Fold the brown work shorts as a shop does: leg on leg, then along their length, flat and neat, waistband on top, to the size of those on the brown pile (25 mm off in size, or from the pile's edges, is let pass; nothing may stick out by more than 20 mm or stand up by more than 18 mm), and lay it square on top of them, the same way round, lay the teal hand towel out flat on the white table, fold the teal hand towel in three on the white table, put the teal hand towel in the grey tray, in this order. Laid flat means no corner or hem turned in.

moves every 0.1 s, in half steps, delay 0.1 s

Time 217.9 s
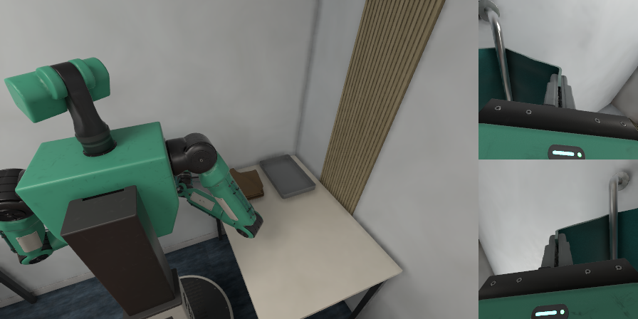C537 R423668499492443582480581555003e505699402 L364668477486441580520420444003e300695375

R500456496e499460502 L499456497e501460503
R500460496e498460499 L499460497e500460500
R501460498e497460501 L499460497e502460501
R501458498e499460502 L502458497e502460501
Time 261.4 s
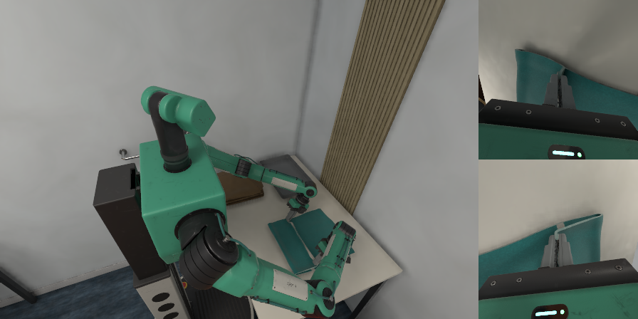C537 R582762392454587483418451470004e552693329 L560762454454587483582549530003e497692485

hold
R498498499500500500500 L497498501
hold
hold
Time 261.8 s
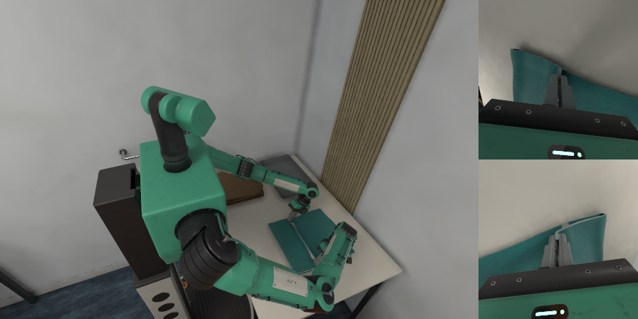C537 R584763393454587483418450470004e552693331 L562763454453587483581550530003e499692483

hold
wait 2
L496496500
hold
hold
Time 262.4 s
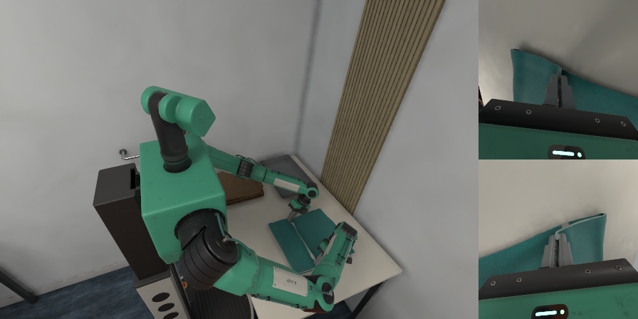C537 R584763393453587483418450470004e552693331 L562763454453587483581550530003e499692483

hold
R504498500 L503500502
R508498502500500500510 L508500502500500500510
R506498501500500500506 L508498502500500500507
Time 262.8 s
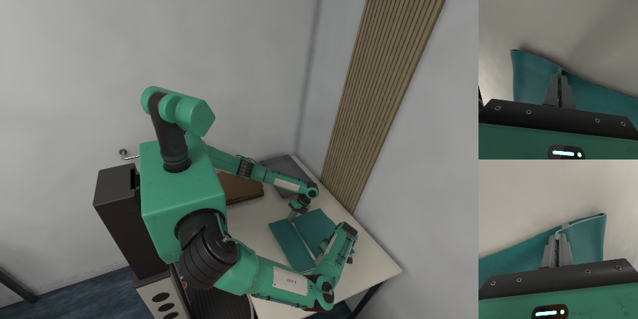C537 R584763393453587483418450470004e552692332 L562763455453587483581550531003e499691483

R503496499500500500509 L502494501499500497508
R500494500501500498500 L500492500
R500492500502500497510 L500492500501500498519
R498494499 L500494500501500498500
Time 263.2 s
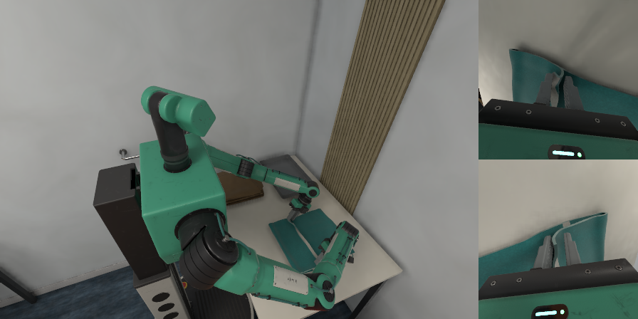C537 R585763393454587483418451470028e553692332 L563763455454587483582549530029e499691483

R500494500501500498511 L500494500502500497510
R500494500 L499494502
R500492500499500497500 L500492500501500498500
R500488500500500496500 L502488501502500497500
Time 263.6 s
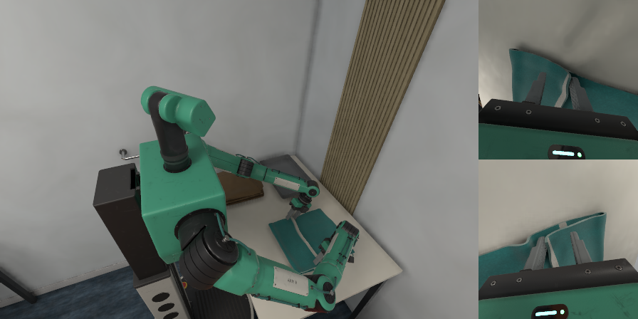C537 R586762393455588484417452470040e553692331 L564762455456588484583547531040e499691484

R502482501503500495500 L502482501501500494500
R503478502504500493500 L503476502502500492500
R507476504502500492500 L507476504502500492500
R513474505502500492500 L515474506504500493500
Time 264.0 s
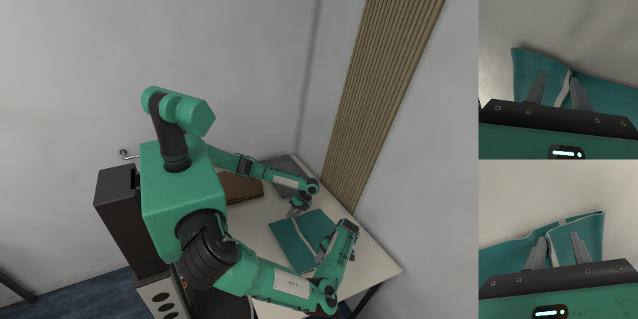C537 R587758394460590485415457469040e553691328 L565758456460590485585543532040e498691486

R518474508503500490500 L519474506505500491500
R525476509504500489500 L523474508504500489500
R529476509505500487500 L526476510505500487500
R541474514506500485500 L538476514506500485500
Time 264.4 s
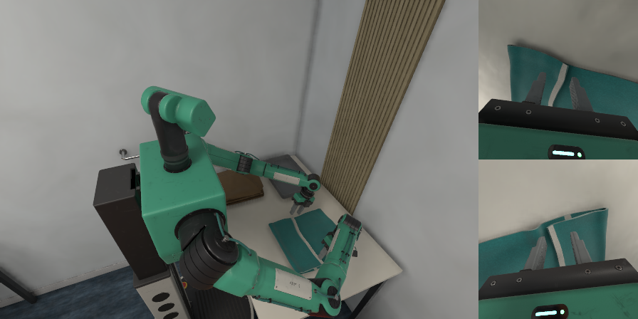C537 R592753396467593488412464468040e555690327 L570753457467594488588535533040e498689488

R550476517507500483500 L549478516505500482500
R558480519507500483500 L556480518505500482500
R563484522505500482500 L557484521507500483500
R559488522504500484500 L557488521506500485500
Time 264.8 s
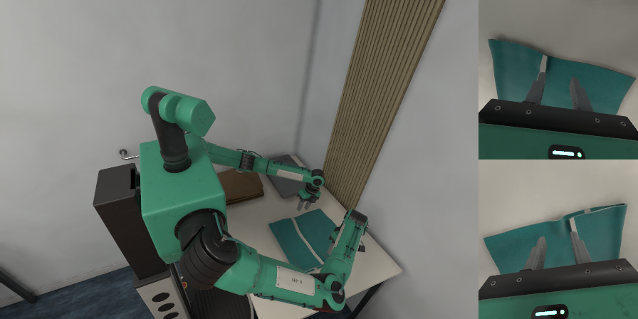C537 R604749399478597492409477467040e558686329 L581748461479597492591523534040e502685488

R553494520505500487500 L551494519505500487500
R548498517504500489500 L546496516504500489500
R544496515504500489500 L542498514503500490500
R539496513503500490500 L538498514503500490500
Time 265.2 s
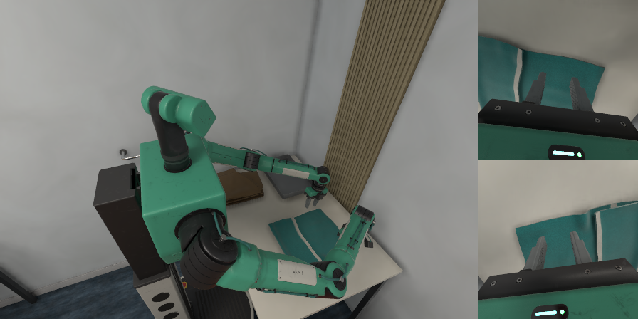C537 R616748404487599495407486466040e560681336 L593748466487599495593514535040e507680485

R534496512502500492500 L533498511502500492500
R528498511502500492500 L528498511504500493500
R522498510 L523496508503500495500
R512498502502500497500 L510498506502500497500
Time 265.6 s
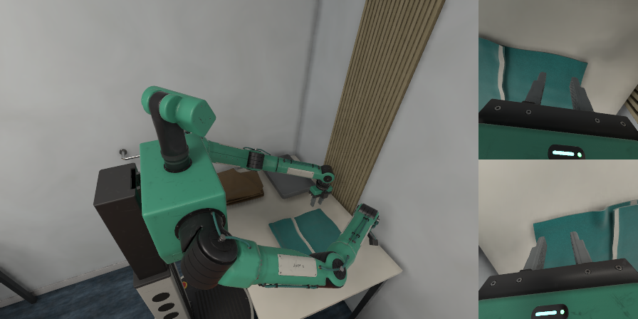C537 R623748407492600497406492466040e561678342 L600748468492600497593508535040e512677481

hold
hold
hold
hold
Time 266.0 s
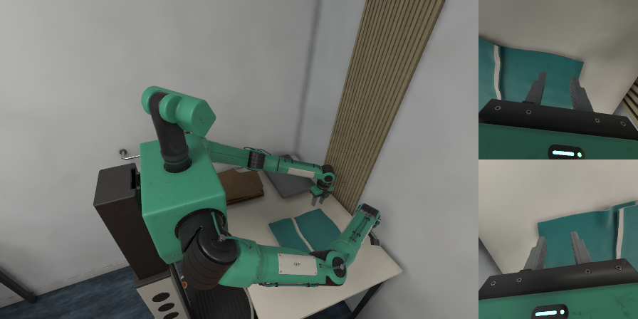C537 R624748407494600498406493466040e562677343 L601748469493600498594507535040e513676480

L498498499
R496496500
hold
hold
R497498498
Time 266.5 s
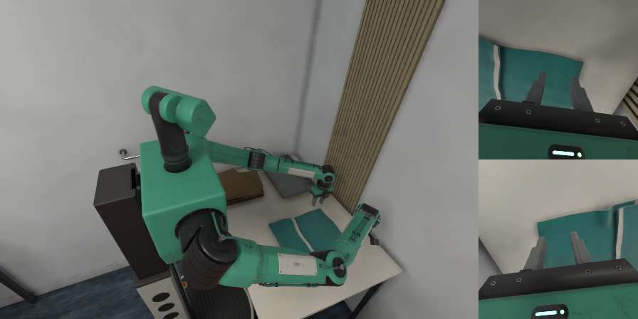C537 R624748407494600498406493466040e562677343 L602748469493600498594507535040e513676480

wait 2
R497498498 L497496498
R496498495 L496496495 B501501500
R493498492 L496498491 B502502501
R493496487 L495498488 B504503502
R493498484 L493498484 B505504502
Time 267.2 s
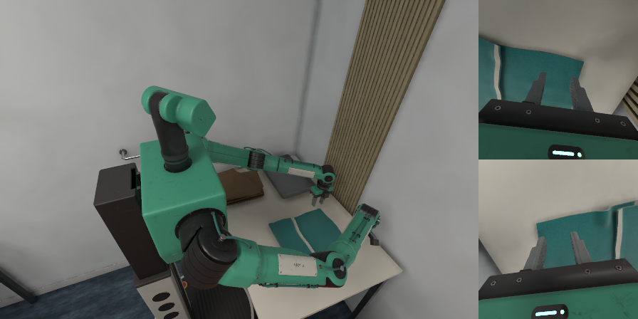C537 R624748407494600498406493466040e562678343 L602747468493600498594507535040e513676480

R492498482 L492498482 B506505502
R489498478500502500500 L491500479500502500500 B507506502
R488496473 L491498475 B508506503
R486498472e501502469 L491498472 B509507503
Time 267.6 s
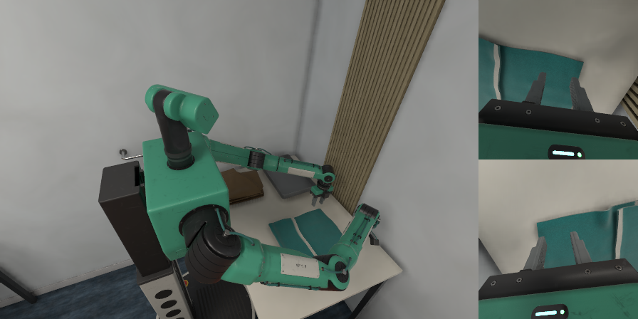C537 R624748407494600498406493466040e564680341 L602748469493600498594507535040e513678483

R486498467 L490496469 B510508504
R485498466500502500500 L488496468500502500500 B510509504
R483498465 L486498467e500502496 B511509504
R484496463500502500500 L486498464498502499500 B512510504
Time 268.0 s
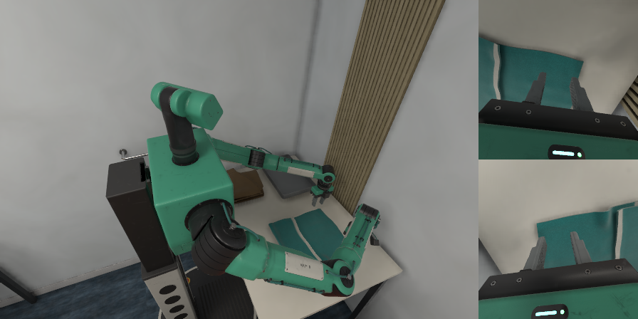C537 R624748407494600498406493466040e566681337 L602748468494600498593507535040e514680488

R485498462 L488498464498502499500 B512510505
R483500461499502502500 L487500463500502500500 B512510505
R481498460 L487498461500502500500 B513510505
R484498459500502500500 L488496459 B513510505
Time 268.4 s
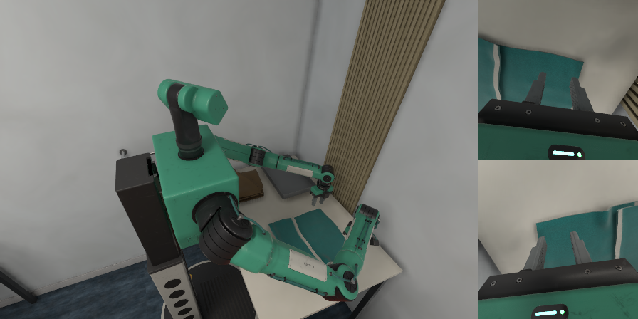C537 R624748407494600498406493465040e569683335 L601748468494600498593506535040e515681494

R484498459500502500500 L487498461500502500500 B513510505
R483496461500502500500 L487498463 B512510504
R482498462 L487498465500502500500 B512510504
R484498463500502500500 L487498465 B512510505
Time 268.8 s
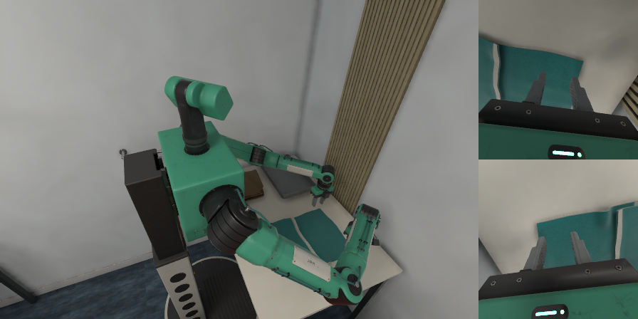C537 R624748407494600498406493465040e571685333 L602748468494600498593506535040e517683499

R486498464 L489498466500502500500 B511510505
R486498467499502502500 L489498466 B511509504
R485496469 L489496471499502502500 B510508503
R486498472500502500500 L491498472 B509507503
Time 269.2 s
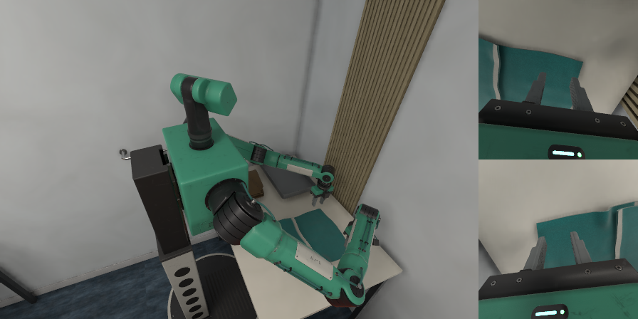C537 R624748407494600498406493466040e573685332 L602748468494600498593506535040e518685504

R488500473 L490498474 B508507503
R489496478 L489498478 B508506503
R490496481 L493498484500502500500 B506505503
R492498486 L494498485 B505504502
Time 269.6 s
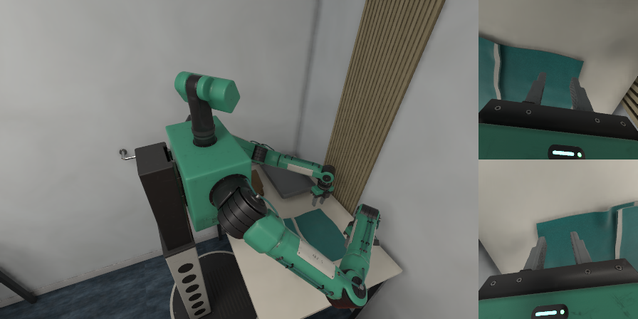C537 R624748407494600498406493466040e574685331 L602748468493600498593507535040e520686506

R493498487500502500500 L493496487 B504504501
R496498491 L495498493 B503503501
L497498498
R496498500
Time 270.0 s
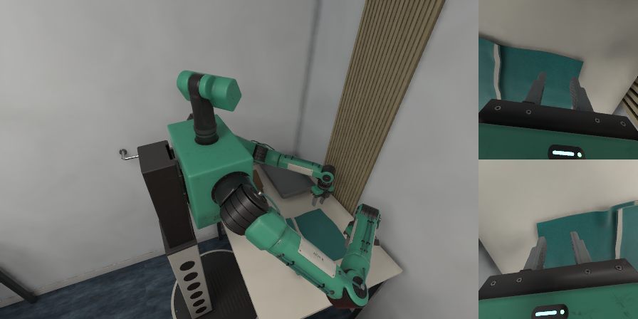C537 R624748407493600498406493466040e575685331 L602748468493600498593507535040e520687508

hold
hold
hold
hold
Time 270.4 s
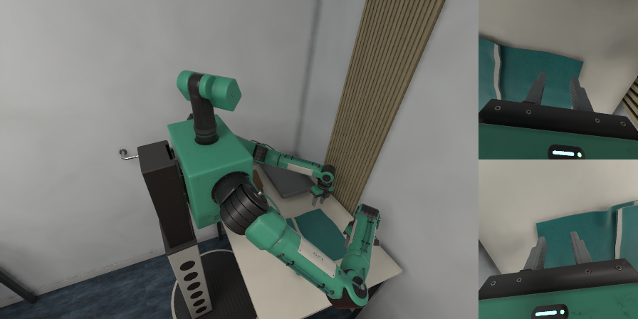C537 R624748407493600498406493466040e575685331 L602748468493600498593507535040e520687508

R503504504 L503504504
R507510504 L509512508
R510516506 L515520511
R512520507 L519524511
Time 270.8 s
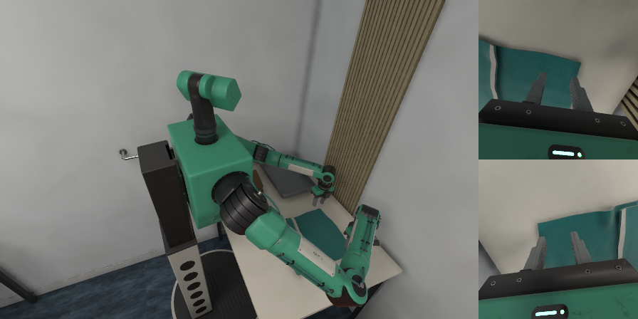C537 R626750407493600498406493466040e575685332 L603750470493600498593507535040e521686507

R514526508499500502500 L519526511499500502500
R513528510 L518528512
R509528508 L514530508
R506530506 L509530508498500499500
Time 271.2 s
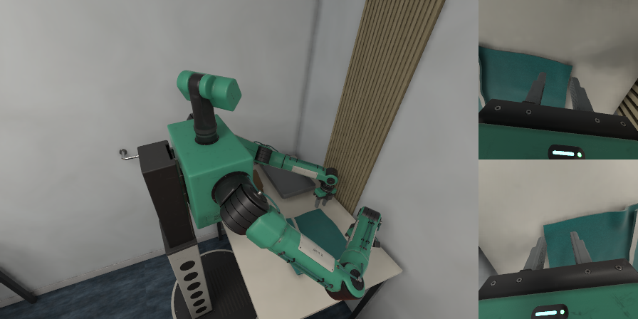C537 R629756409492600497406492466040e575687337 L608756472492600497593509535040e524684502

R503530504500500500500 L504528505
R502528501 L501528503
R499524502 L500524500
R499522502498500499500 L497520501
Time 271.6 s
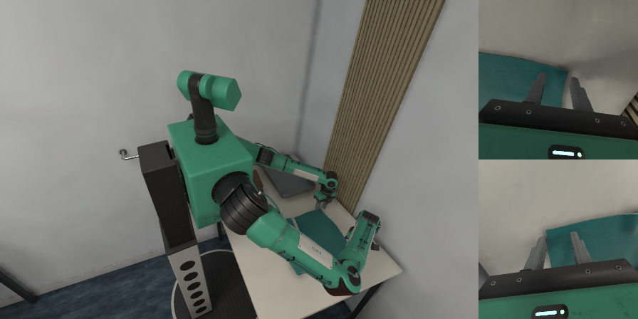C537 R630763410492600497406491466040e575688341 L610763473492600497593509535040e526684497

R500516500 L497516501
R500510500 L497512501
R497506501 L497504501
hold
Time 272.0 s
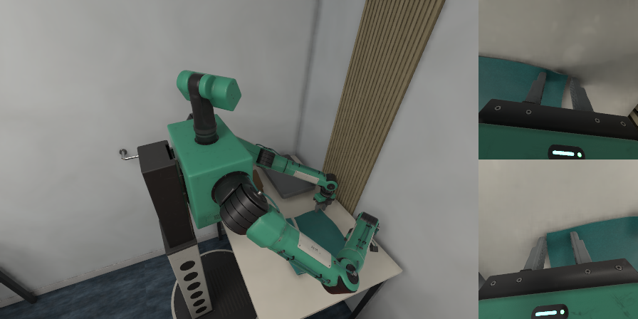C537 R630766410492600497406491466040e575689343 L610766473492600497593509535040e527684494

hold
hold
R496504500500500500495 L496500500500500500495
R494502499500500500490 L496502500500500500490
R492502498 L493500501
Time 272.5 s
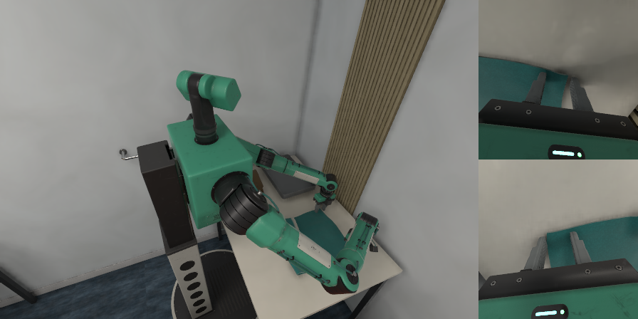C537 R630766410493600497406492466035e574689343 L610767473492600497593509535040e527684494

R492502498499500502495 L493500501500500500494
R492500498 L493500501
R492500498499500502494 L494498499500500500496
R492500498 L494498499
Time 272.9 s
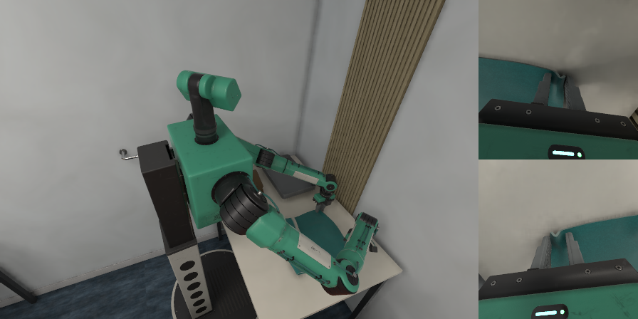C537 R630766410492600497406492466025e574690342 L609767473492600497593509535024e526685494

R492500498500500500495 L494500499500500500494
L494500499
R494500499500500500495 L493498501500500500496
R494500499 L493498501
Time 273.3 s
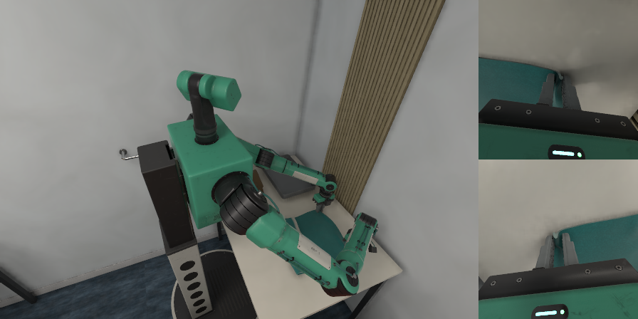C537 R629766409492600497406492466014e574690341 L609767472492600497593509535014e526685495

R492500498500500500497 L494500499500500500497
L494500499
R494500499 L494500499
hold
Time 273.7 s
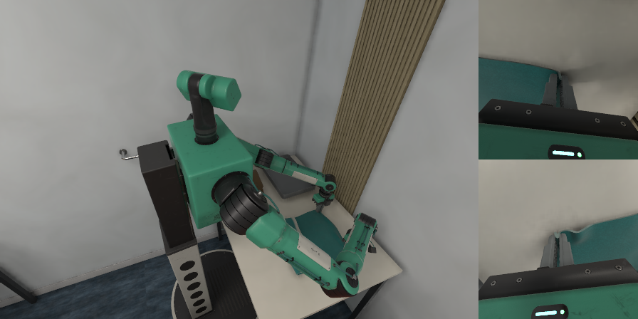C537 R628766409492600497406492466005e574690341 L608767472491600497593509535007e525686495

hold
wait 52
R494490499 L491488500499500497500
R490480497499500497500 L488478498500500496500
R486474497500500496500 L485472498502500497500
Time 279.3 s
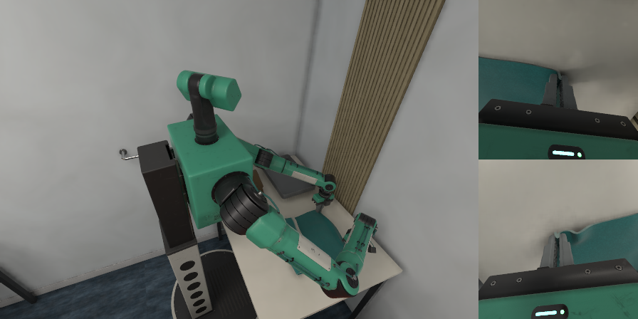C537 R628765409492600497406492466005e573690340 L607766472492600497593509534006e524687497

R484470496502500497500 L481468496502500497495
R485468494502500497500 L478466495503500495500
R480466495501500494500 L476466494503500495500
R474464493502500492500 L474464493501500494500
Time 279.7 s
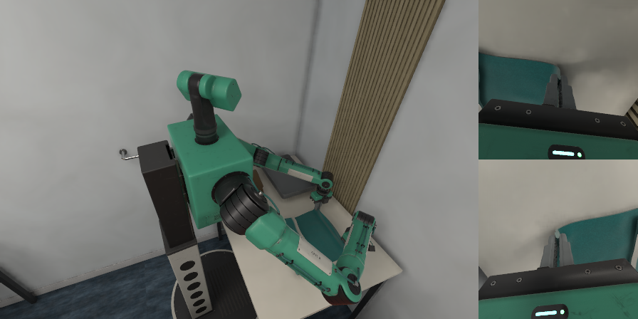C537 R625760408495600498406495465005e573689334 L604760471495600499594505535004e520689504

R471462491505500491500 L469462490502500492500
R466460488503500490500 L461458487504500489500e473506540
R458456486503500490500 L455456486504500489500
R449456485504500489500 L453456485504500489500
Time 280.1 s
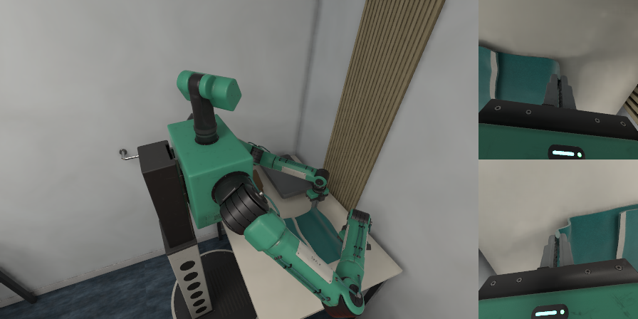C537 R619752406502600501406502466005e570687325 L597752468502600501594498535004e514691512

R446456481505500487500 L450456483505500487500
R444460480504500489500 L446460481505500487500
R444464480504500489500 L444466482504500489500
R444474482505500487500 L444474482505500487500
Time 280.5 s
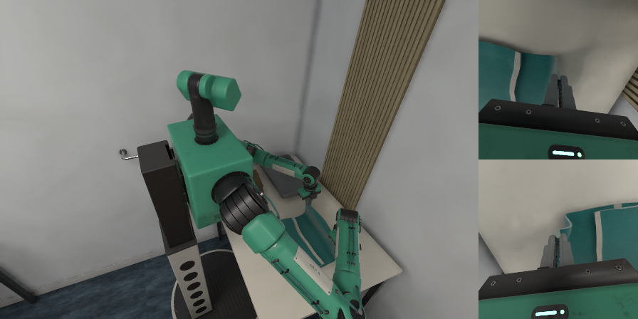C537 R608742401512599504407512466005e565684313 L586742464512599504593488534004e506694519

R444484482505500487500 L446484481505500487500
R446496481504500489500 L448498482507500488500
R450508483504500489500 L448508482507500488500
R451518484505500487500 L449518485505500487500
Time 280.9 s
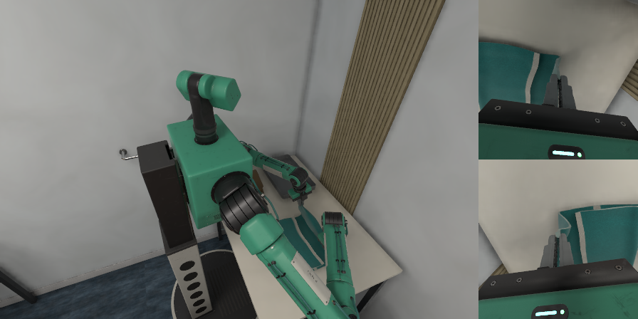C537 R596739397521597508408523467005e560681303 L575739460521597508591477534004e499697523

R451524484505500487500 L451524484505500487500
R451528484505500487500 L451530484505500487500
R453530485503498486500 L453532485505500487500
R458530486503500486500 L455530486505500487500
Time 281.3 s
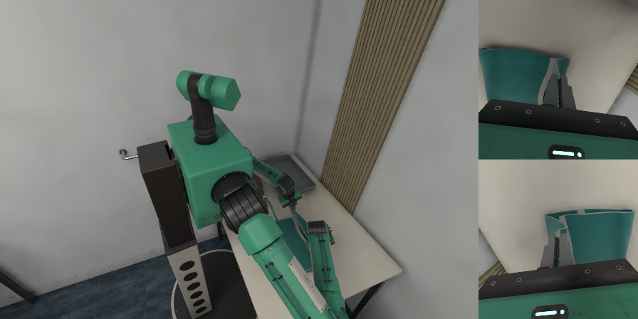C537 R586744394531594511411533468005e552681296 L564744456531595511589467533004e491702524

R459528486504500489500 L457528487505500487500
R461526487503500490500 L459528486504500489500
R463524488503500490500 L463526488503500490500
R465524489504500493500 L466526490505500491500
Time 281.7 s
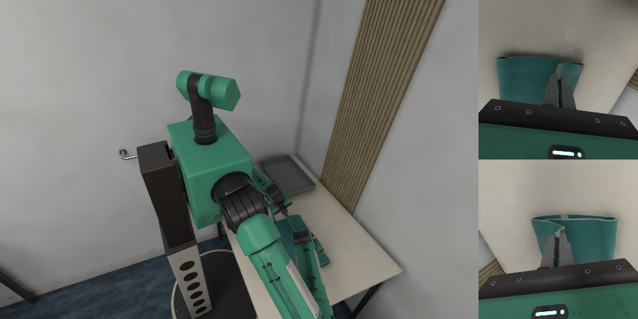C537 R577751391539591514415542469005e546682292 L555751453539591514585458531004e484706524

R469524490502500492500 L467524489504500493500
R473522492502500492500 L471522491502500492500
R473520492501500494500 L474520493502500492500
R477518492501500494500 L476518494503500495500
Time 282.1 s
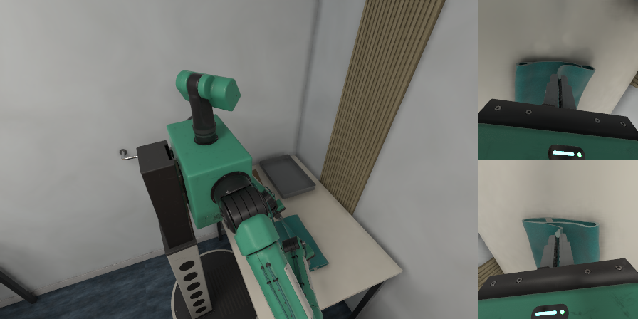C537 R571756388544588516417547470005e540684290 L548756450544588516583453530004e478709523

R481516494502500497500 L478516495503500495500
R488508498 L486510497
hold
hold
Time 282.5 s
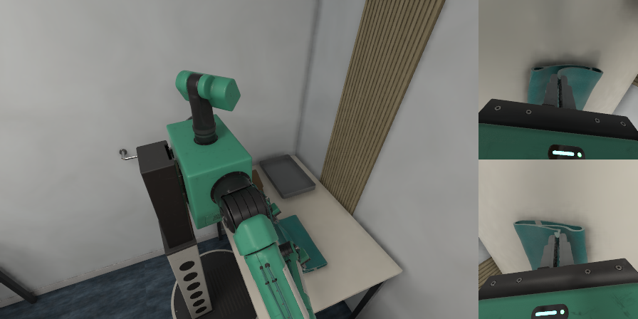C537 R567760387547587517418550470005e537684289 L544760449547586517581450530004e475710522

hold
hold
hold
L499498502
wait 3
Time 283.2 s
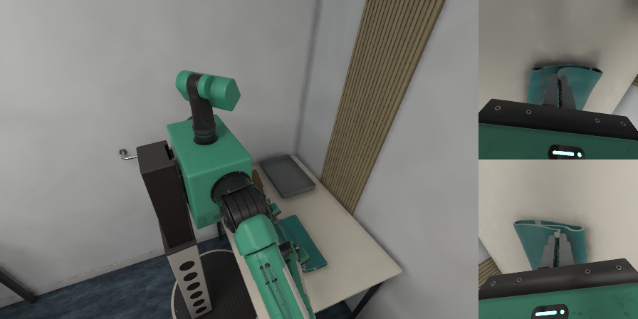C537 R567760387546587517418549470005e537684289 L544760449547587517581450530004e475710522

R495500497502500497500 L493502501501500498500
R491502495501500494500 L489504499500500496500
R489502496 L488502498501500494500
R489502496502500497505 L488502498502500497510
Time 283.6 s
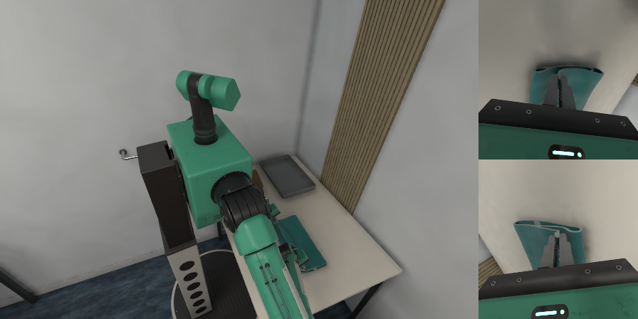C537 R566760386549586518420552470005e536684288 L543761449549586517580448530004e474710522

R490498497 L489500499501500498506
R494494499498500499510 L492494498500500500506
R496492500 L494492499
R495492502500500500510 L497492498500500500510
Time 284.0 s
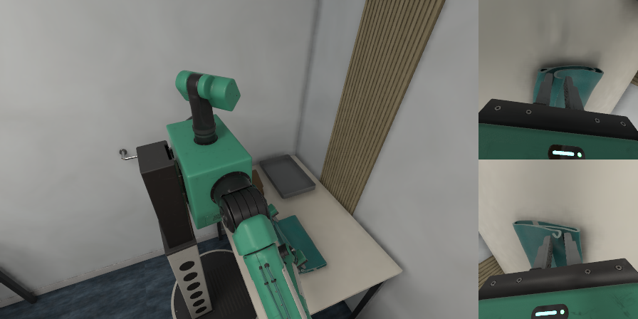C537 R565760386549585518420552470020e535684288 L541760448549585518580448529020e473711522

R496492500 L496492500
R494492499499500502510 L496492500500500500510
R494492499 L496494500499500502500
R496492500 L494492499
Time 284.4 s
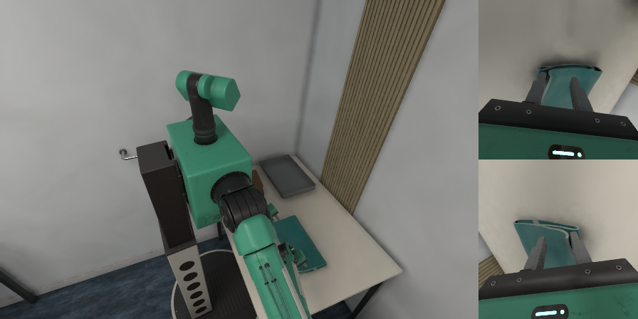C537 R564759385549586517420552470040e535684287 L541759448549585518580448529040e473711522

R492488498500500504500 L490488497498500503500
R486482497498500508500 L486484497498500508503
R484478496496500511500 L484478496496500511500e511496504
R482476495495500513505 L484476496495500513500
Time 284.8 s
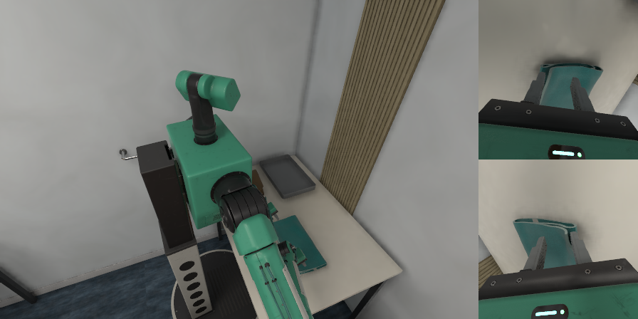C537 R562756385545588517417548470040e536682286 L539756447545588517583452530043e474711522

R481476494494500515500 L482476495494500515500
R478476495494500515503 L481476494494500515504
R481476494493500517500 L479476493493500517500
R481478494492500518500 L481478494492500518500
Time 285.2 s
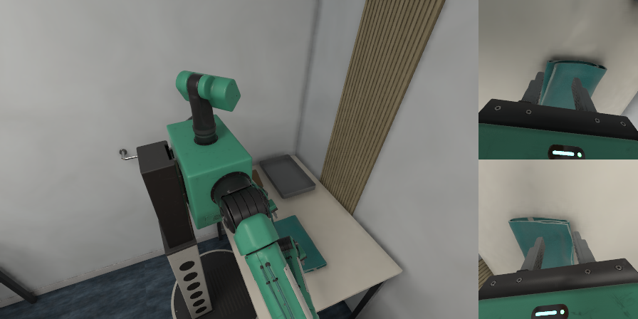C537 R558751383535593513413537468047e539679286 L535751446535593512587463532047e475710522

R482480495491500520500 L482480495494500519500
R483482497494500519503 L484482496494500519503
R484484496496500516500e518488505 L486486497493500517500
R489488496496500511500 L486490497495500513500
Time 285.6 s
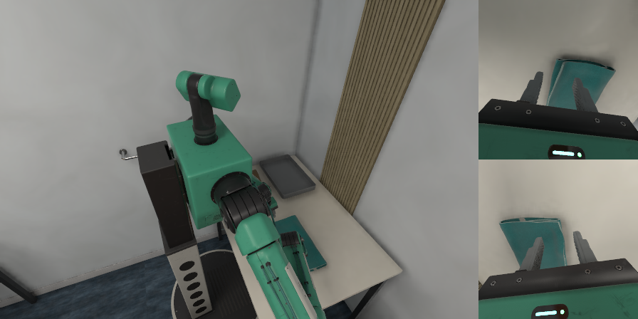C537 R555747382521598508408522466050e542678286 L532747445521598507592478534050e477710521

R492494498496500507500 L492494498
L496496500
R497498501
hold
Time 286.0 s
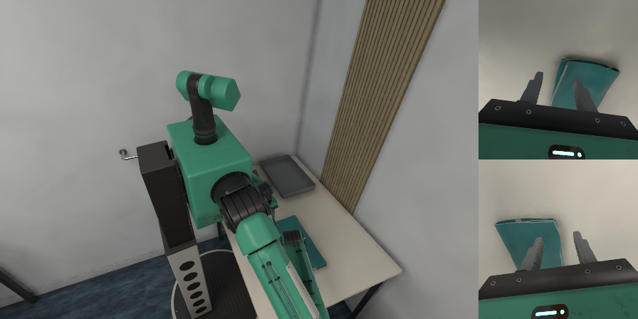C537 R554746382516598506408517466050e544676287 L531746444516598506592483534050e477710520

hold
hold
R499500502
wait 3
R503504506 L507504499
